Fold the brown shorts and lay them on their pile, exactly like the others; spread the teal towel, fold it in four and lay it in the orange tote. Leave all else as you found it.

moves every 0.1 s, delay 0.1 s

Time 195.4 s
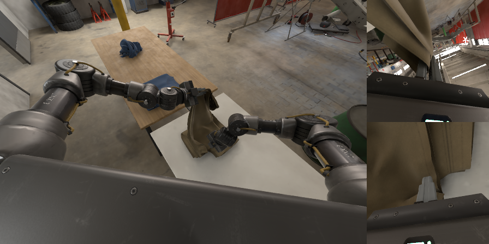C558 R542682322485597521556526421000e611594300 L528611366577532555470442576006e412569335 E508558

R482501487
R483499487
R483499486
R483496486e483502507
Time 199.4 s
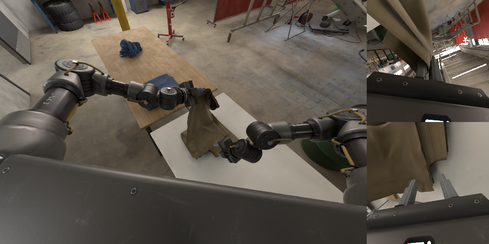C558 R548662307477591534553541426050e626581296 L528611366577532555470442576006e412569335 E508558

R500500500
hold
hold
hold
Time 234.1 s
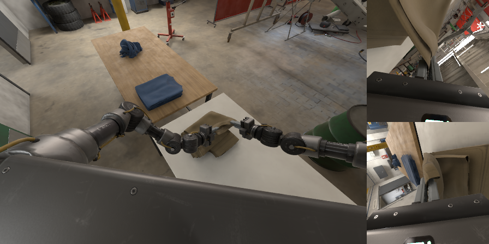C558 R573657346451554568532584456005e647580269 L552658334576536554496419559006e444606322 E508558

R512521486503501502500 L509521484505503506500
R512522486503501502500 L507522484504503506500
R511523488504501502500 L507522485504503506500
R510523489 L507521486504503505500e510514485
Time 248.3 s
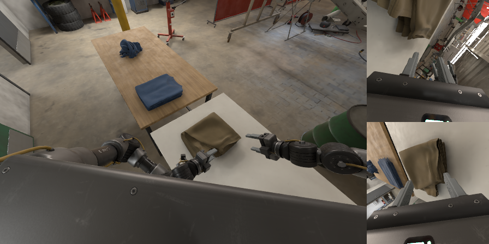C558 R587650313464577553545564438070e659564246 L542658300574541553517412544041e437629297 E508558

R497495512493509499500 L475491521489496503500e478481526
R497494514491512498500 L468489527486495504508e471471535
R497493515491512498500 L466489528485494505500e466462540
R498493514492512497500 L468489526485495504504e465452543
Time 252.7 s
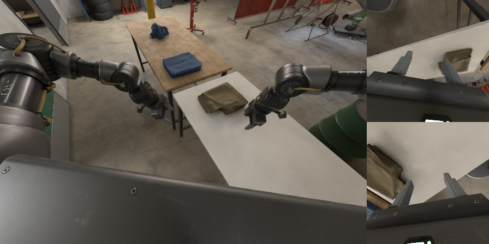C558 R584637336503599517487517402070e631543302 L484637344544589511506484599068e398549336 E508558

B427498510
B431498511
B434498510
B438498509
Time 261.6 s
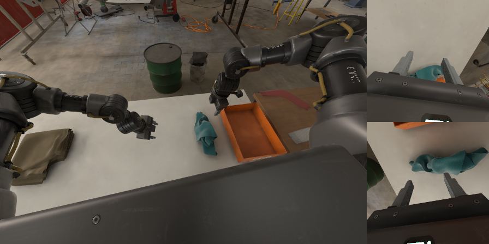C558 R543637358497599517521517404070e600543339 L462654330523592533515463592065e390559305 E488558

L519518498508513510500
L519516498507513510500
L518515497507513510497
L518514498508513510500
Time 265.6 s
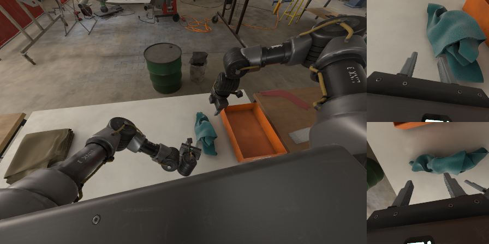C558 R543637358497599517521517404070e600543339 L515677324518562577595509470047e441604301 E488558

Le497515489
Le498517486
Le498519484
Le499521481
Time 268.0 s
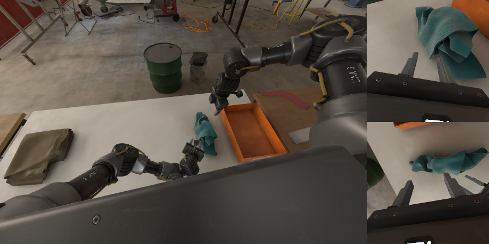C558 R543637358497599517521517404070e600543339 L521679325522557579589522459044e441624283 E488558

L504511513
L504510513
L504510513
L503510514
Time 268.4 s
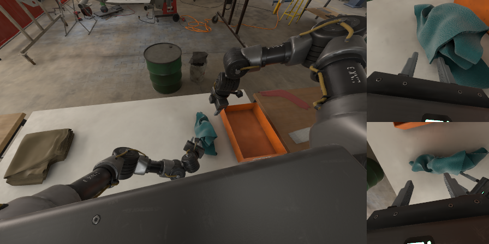C558 R543637358497599517521517404070e600543339 L523684331522557579589521459044e442626280 E488558

L503509514
L503507511
L503505508
L501503505
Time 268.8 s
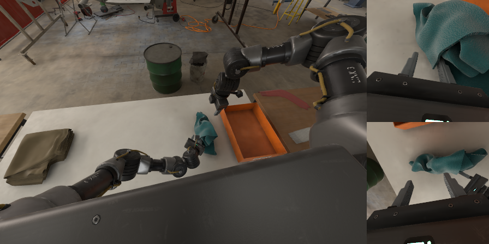C558 R543637358497599517521517404070e600543339 L524687336522557579589521459044e444626279 E488558

hold
hold
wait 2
L500499500500500500460
L500500500500500500460
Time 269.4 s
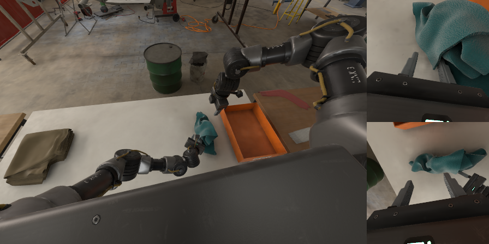C558 R543637358497599517521517404070e600543339 L524688337522558579589521459044e444627278 E488558

L500500500500500500460
hold
hold
hold
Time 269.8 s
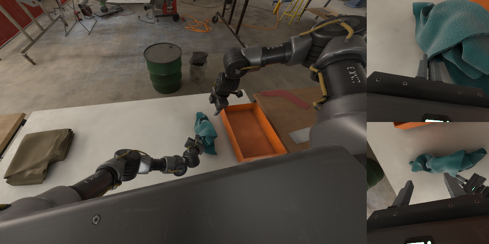C558 R543637358497599517521517404070e600543339 L524688337522558579589521459003e444627278 E488558

hold
hold
hold
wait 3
R506498500500500502500 L495493502500500499500
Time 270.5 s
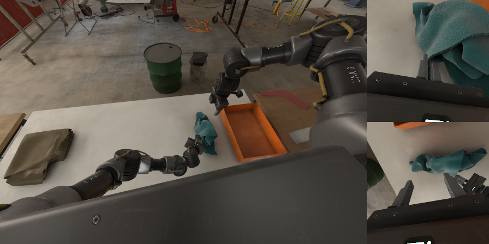C558 R543637358497599517521517404070e600543339 L524688337522558579589521459003e444627278 E488558

R512495501499500505500 L489486505500500498500
R520492502499501508500 L482477509500500498500
R525490503498501510500 L478472511501500497500
R527489503498500511500 L476467512501500497500
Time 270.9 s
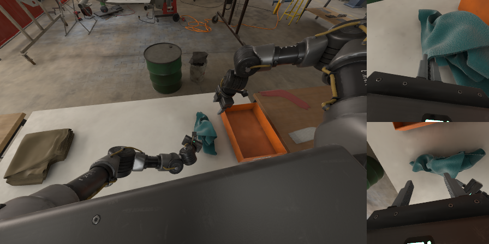C558 R549635358490598516519517403070e608543335 L519681339524557579589519459003e439625281 E488558

R523489502498500512500 L476466511500499496500
R517490501498501511500 L477466511500499496500
R512490501498501511500 L477466510500500496500
R508491501498500510500 L478465510501500497500
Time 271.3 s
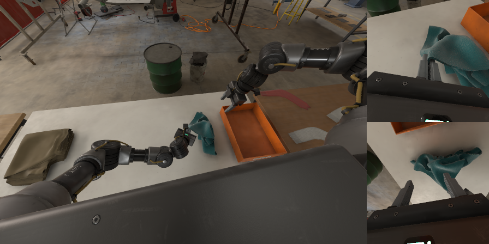C558 R557631359474596513516517403070e625544324 L509668343526555579590515460003e425620286 E488558

R506492501498500510500 L479464511501500497500e472490503
R504492501498501509500 L480464510500499496500
R503492500499501509500 L479463510500499496500
R502492500499500509500 L480463510500500496500
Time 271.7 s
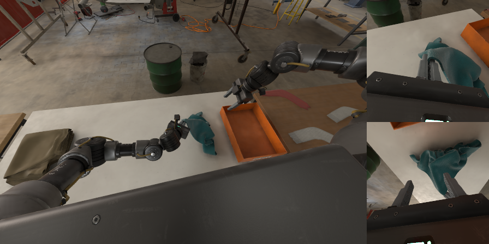C558 R560627360462592510513516402070e632545317 L501653347528554579591510460003e413615287 E488558

R502492500498500509500 L480463510500500497500
R502492500498501509500 L481462509500500496500
R502492500498501509500 L482461509500499496500
R502493500499500509500 L483462508500499496500
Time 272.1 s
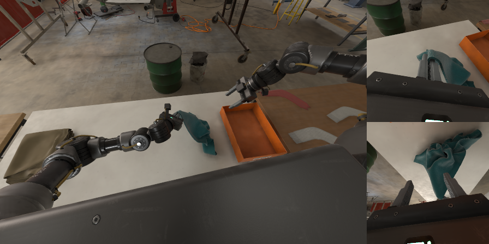C558 R561624360451587509510516402070e637547312 L493638351531552580592506460003e403612286 E488558

R501493500499500509500 L483461508500500496500
R500494500498501509500 L485462507500500496500
R500493500498501509500 L485461507500500496500
R499494500499501509500 L487461506500500497500
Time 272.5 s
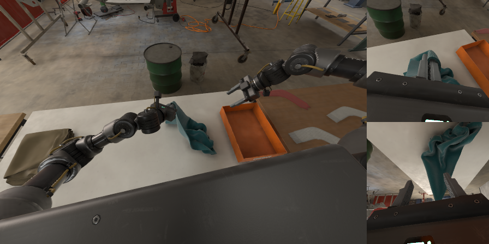C558 R561621360441580507508514401070e640548308 L487622354533550580592501461003e399613283 E488558

R499494500499500508500 L487461505500500497500
R499495500499500507500 L488461504500499498500e507470531
R499495500499500506500 L489460505500499498500e495449539
R498495499499501506500 L489460505500499498500e485433540
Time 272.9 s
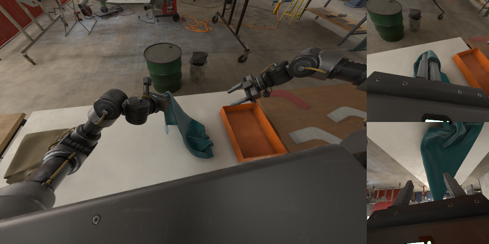C558 R561619360432573506506514401070e642550305 L481606356535548581592498462003e403609289 E488558

R497495499499501506500 L488461505499500498500e479428533
R497495499499500505500 L488460504499500498500e479429524
R497495499499500505500 L489458503499500497500e479431516
R496495499499500506500 L490458503499500497500e481433509
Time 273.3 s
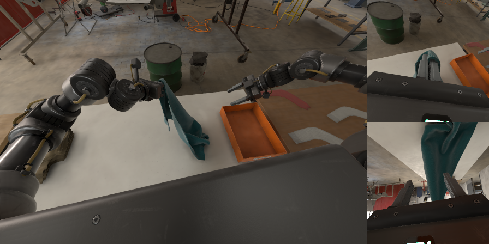C558 R560617360427568505504512401070e643551303 L477590358535547581592496462003e396582302 E488558

R496496499499500506500 L491459503499500497500e481437504
R496495499499500506500 L491458503500500497500e482438498
R496496499499501505500 L491458503500500497500e483442494
R495495499499501505500 L491457502500500497500e486442492
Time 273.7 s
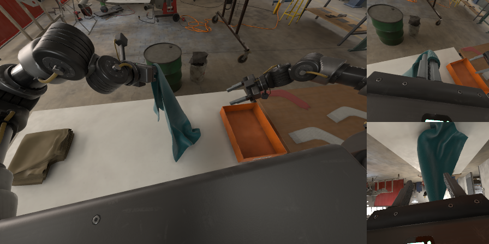C558 R558616359422563504503511401070e644552302 L474576359537546581592493462003e388556305 E488558

R494495498499500506500 L492456502500500497500e490450490
R493496498499500506500 L492456502500500497500e492458489
R493497499499500506500 L493458502500500497500e492462487
R493496499499500505500 L494456502500500497500e494463487
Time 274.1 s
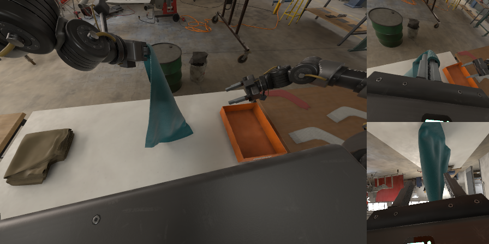C558 R556614359417556504502510400070e644553302 L470556360538545581592489463003e384536301 E488558

R493497499499501505500 L495457501500500497500e498469489
R492497498499501506500 L495456500500499497500
R492498498499500506500 L495458500500499497500
R493498499500500504500 L497464500
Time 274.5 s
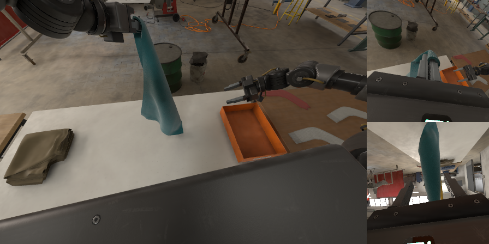C558 R553613359414550504500509400070e644554302 L468541361539544581592486463003e382523296 E488558

R495499500500500503500 L498474500501500498500
R497499500 L499486500
hold
hold
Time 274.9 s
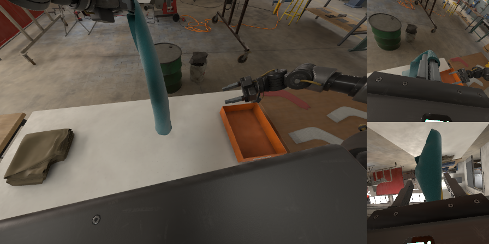C558 R551612358411546504500508400070e644555302 L467530361540542582592484463003e382517294 E488558

hold
hold
hold
hold
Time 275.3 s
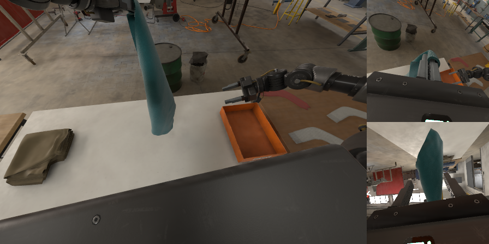C558 R551612358411546504500508400070e644555302 L467530361540542582592484463003e382517294 E488558

hold
hold
hold
hold
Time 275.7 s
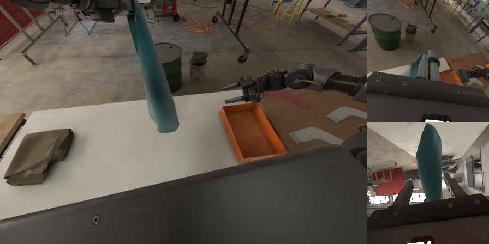C558 R551612358411546504500508400070e644555302 L467530361540542582592484463003e382517294 E488558

hold
hold
hold
hold
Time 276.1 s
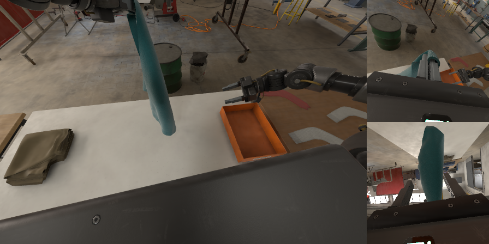C558 R551612358411546504500508400070e644555302 L467530361540542582592484463003e382517294 E488558

hold
hold
hold
hold
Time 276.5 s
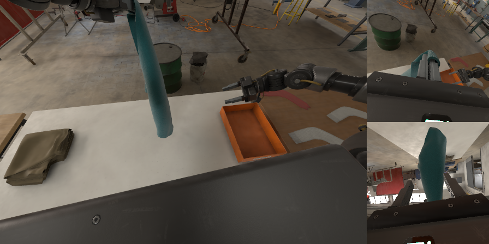C558 R551612358411546504500508400070e644555302 L467530361540542582592484463003e382517294 E488558

hold
hold
hold
hold
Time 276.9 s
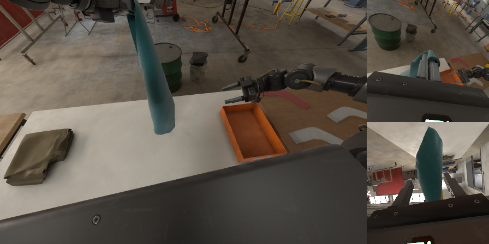C558 R551612358411546504500508400070e644555302 L467530361540542582592484463003e382517294 E488558

hold
hold
hold
hold
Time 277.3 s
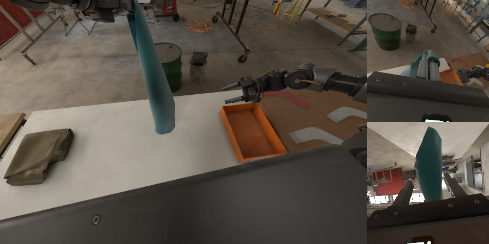C558 R551612358411546504500508400070e644555302 L467530361540542582592484463003e382517294 E488558

hold
hold
hold
hold
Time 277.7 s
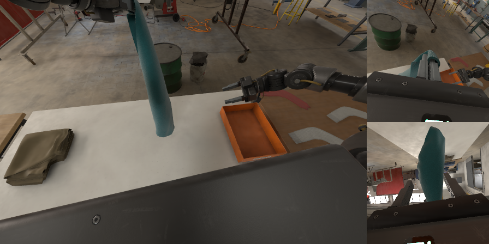C558 R551612358411546504500508400070e644555302 L467530361540542582592484463003e382517294 E488558

hold
hold
hold
hold
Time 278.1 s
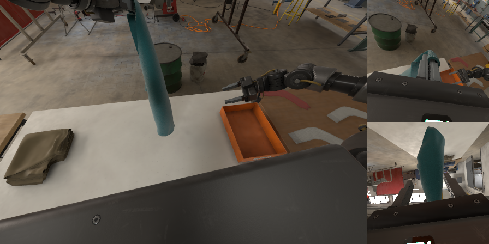C558 R551612358411546504500508400070e644555302 L467530361540542582592484463003e382517294 E488558

hold
hold
hold
hold
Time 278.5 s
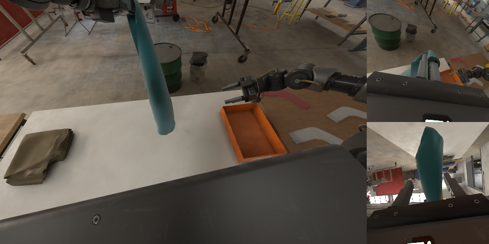C558 R551612358411546504500508400070e644555302 L467530361540542582592484463003e382517294 E488558

hold
hold
hold
hold
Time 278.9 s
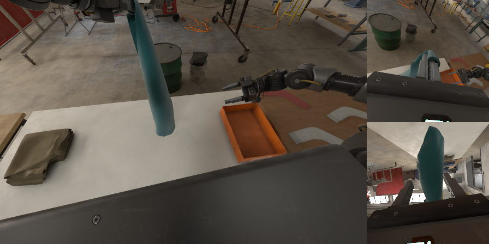C558 R551612358411546504500508400070e644555302 L467530361540542582592484463003e382517294 E488558

hold
hold
hold
hold
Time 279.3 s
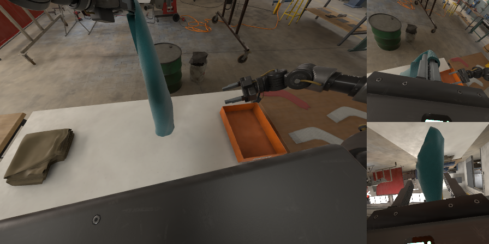C558 R551612358411546504500508400070e644555302 L467530361540542582592484463003e382517294 E488558

hold
hold
hold
hold
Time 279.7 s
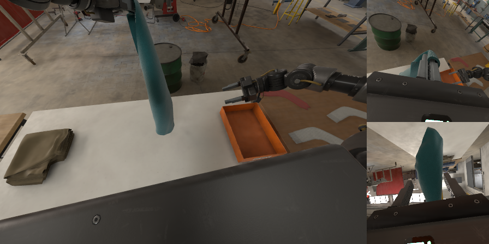C558 R551612358411546504500508400070e644555302 L467530361540542582592484463003e382517294 E488558

hold
hold
hold
hold
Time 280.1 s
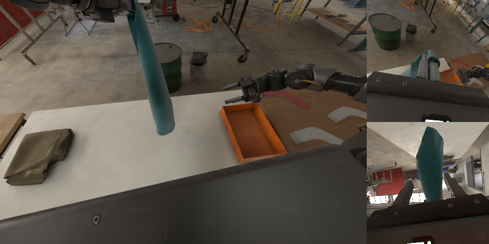C558 R551612358411546504500508400070e644555302 L467530361540542582592484463003e382517294 E488558

hold
hold
hold
hold
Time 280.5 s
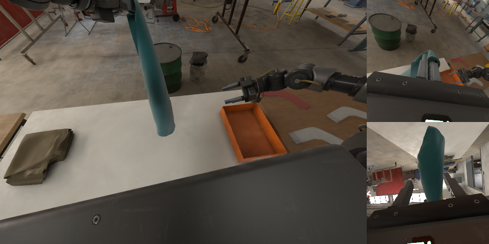C558 R551612358411546504500508400070e644555302 L467530361540542582592484463003e382517294 E488558

hold
hold
hold
hold
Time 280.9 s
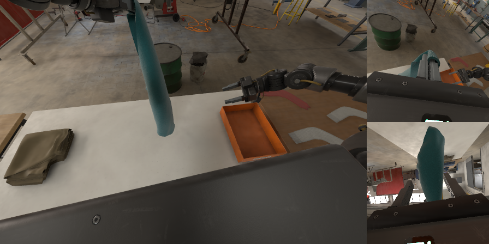C558 R551612358411546504500508400070e644555302 L467530361540542582592484463003e382517294 E488558

hold
hold
hold
hold
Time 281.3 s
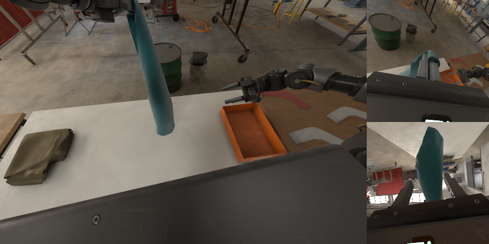C558 R551612358411546504500508400070e644555302 L467530361540542582592484463003e382517294 E488558

hold
hold
hold
hold
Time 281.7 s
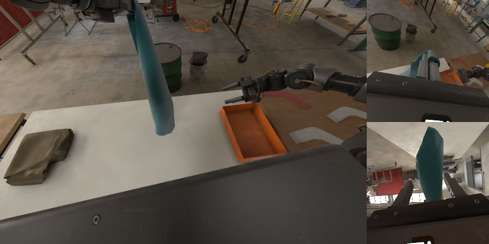C558 R551612358411546504500508400070e644555302 L467530361540542582592484463003e382517294 E488558

hold
hold
hold
hold
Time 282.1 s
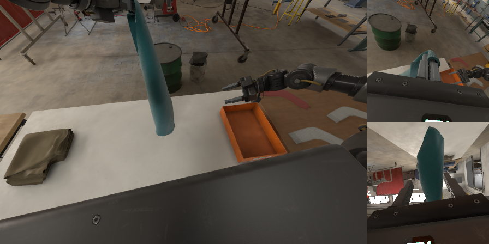C558 R551612358411546504500508400070e644555302 L467530361540542582592484463003e382517294 E488558

hold
hold
hold
hold
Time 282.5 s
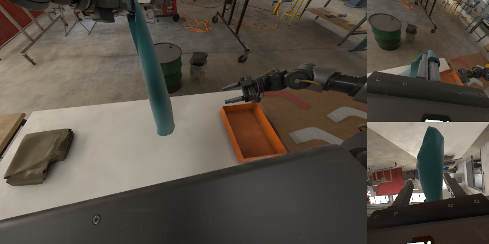C558 R551612358411546504500508400070e644555302 L467530361540542582592484463003e382517294 E488558

hold
hold
hold
hold
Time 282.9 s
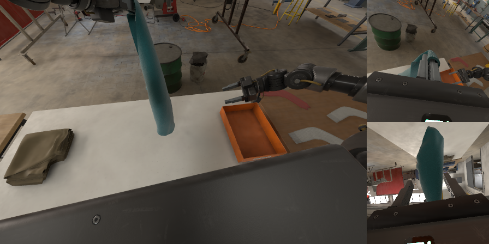C558 R551612358411546504500508400070e644555302 L467530361540542582592484463003e382517294 E488558

hold
hold
hold
hold
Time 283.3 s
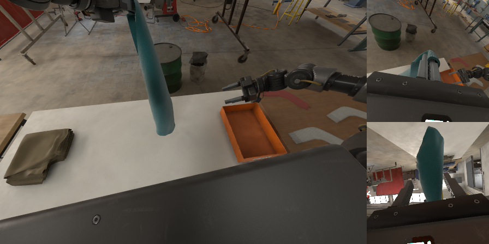C558 R551612358411546504500508400070e644555302 L467530361540542582592484463003e382517294 E488558

hold
hold
hold
hold
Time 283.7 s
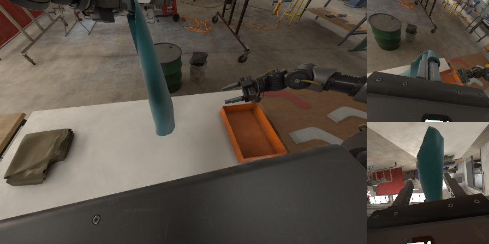C558 R551612358411546504500508400070e644555302 L467530361540542582592484463003e382517294 E488558

hold
hold
hold
hold
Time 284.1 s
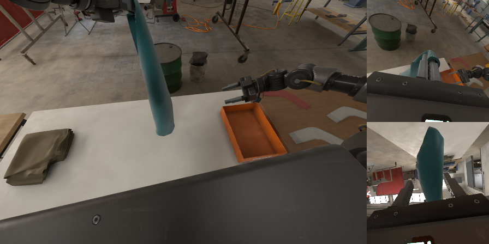C558 R551612358411546504500508400070e644555302 L467530361540542582592484463003e382517294 E488558

hold
hold
hold
hold
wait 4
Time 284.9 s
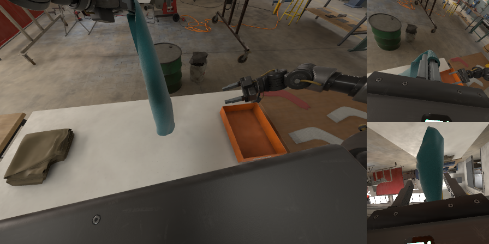C558 R551612358411546504500508400070e644555302 L467530361540542582592484463003e382517294 E488558

hold
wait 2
L500498498498500501500e502491497
L500497497495500502500e504483495
L501496495493500503500e507475492
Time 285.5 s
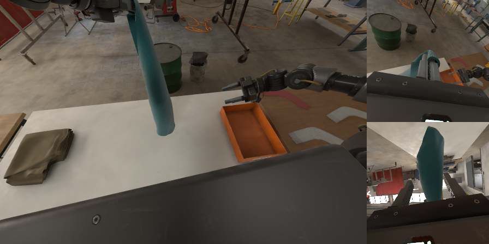C558 R551612358411546504500508400070e644555302 L467530361540542581592484463003e383516294 E488558

L502496494491500505500e510469490
L502494493490500505500e513466488
L502494493489499505500e515467488
L501494493490499505500e516469488
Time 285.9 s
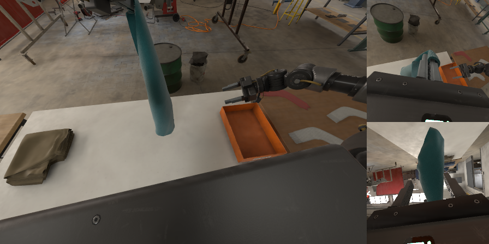C558 R551612358411546504500508400070e644555302 L468528359537554576593486465003e386505290 E488558

L501494493490500506500e516471488
L501494493490500506500e517471488
L501494493490499505500e519472488
L501494493490499505500e520474489
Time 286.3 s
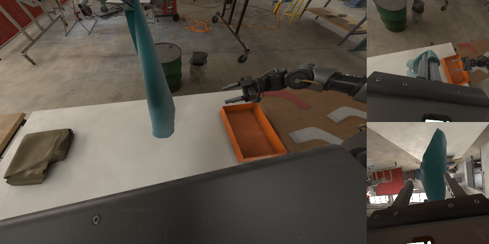C558 R551612358411546504500508400070e644555302 L468526356532567567594489467003e392493285 E488558

L501494493490500505500e521479491
L501494493490500506500e522480491
L500495493490499506500e524479490
L500494493490499505500e526478489
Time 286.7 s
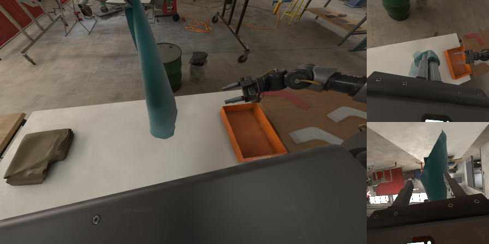C558 R551612358411546504500508400070e644555302 L469524353526578557595491469003e401484281 E488558

L501494492490499505500e527479489
L501493492490499506500e530480489
L500493493490499506500e532482490
L500494493490499506500e533485492
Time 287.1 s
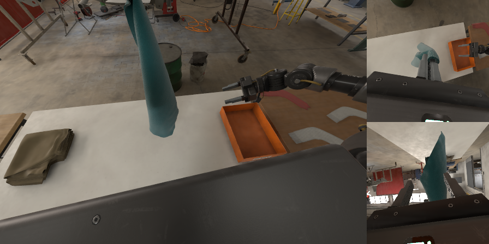C558 R551612358411546504500508400070e644555302 L469522351519587546596494471003e411475277 E488558

L501494493490499506500e534488491
L501494492490500506500e537488491
L500493493491500506500e538491493
L500494494492499505500e534495495
